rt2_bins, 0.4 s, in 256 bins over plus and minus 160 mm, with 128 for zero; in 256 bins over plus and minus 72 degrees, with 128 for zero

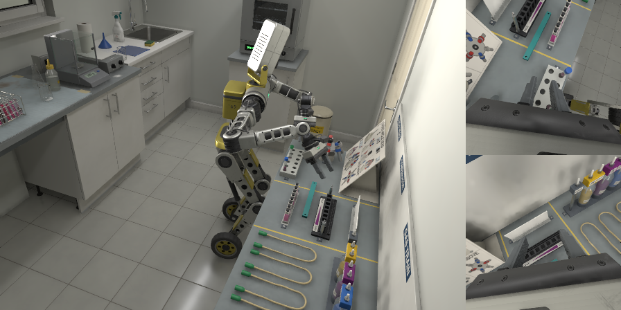R 419 -546 1050, 61 -35 -71, -50 -87 0, 64. L 328 -155 967, 6 -59 -80, -100 -4 -5, 27. Base. Camera 210 -1793 1886, -12 83 -55, 98 19 6

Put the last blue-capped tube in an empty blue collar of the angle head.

0 128 128 128 128 128 128 106 82 82 104 116 132 121 193 128 128 128
